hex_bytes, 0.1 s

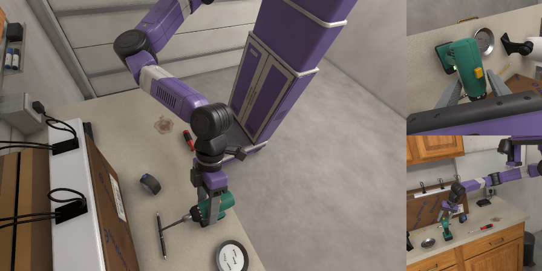R 61 532 115, 5 84 -54, 36 -52 -78, 57. Camera 667, 8 82 57, 100 -9 0

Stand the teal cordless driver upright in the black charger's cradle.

7FB800802800800800D8E
